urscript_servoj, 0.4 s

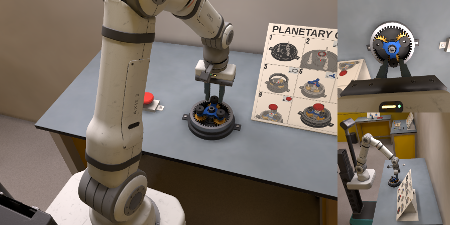R joints 11 18 117 0 44 166, 500 -88 78, 0 0 -100, -4 100 0, 31. Torso joints 453. Camera -187 -273 710, 64 33 -70, 39 -92 -7
servoj([0.1985, 0.3221, 2.0497, 0.0011, 0.7649, 2.8988])
rq_move(183)
set_torso([0.453])

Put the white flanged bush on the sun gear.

servoj([0.1938, 0.3020, 2.0377, 0.0012, 0.7969, 2.8866])
rq_move(184)
